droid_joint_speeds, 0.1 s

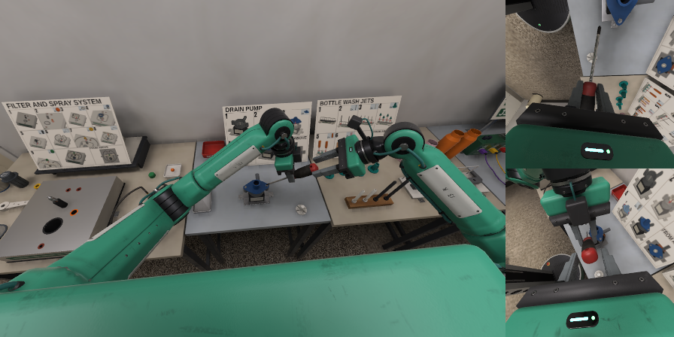R joints 9 57 -6 131 -92 73 -28, 449 -238 1181, 24 67 -70, 94 -33 0, 46. L joints 49 -4 -57 95 -124 103 152, 467 -172 1121, -10 -33 -94, 96 -27 -1, 26. Torso joints 838. Base. Head -5 53. Camera 129 -10 1621, 60 -6 -80, -9 -100 0

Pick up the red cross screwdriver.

[0.09, -0.21, -0.33, -0.05, -0.32, -0.06, 0.04, 0.59, 0.00, 0.00, 0.00, 0.00, 0.00, 0.00, 0.00, 1.00, 0.000, 0.000, 0.000, 0.00, 0.00, 0.00]
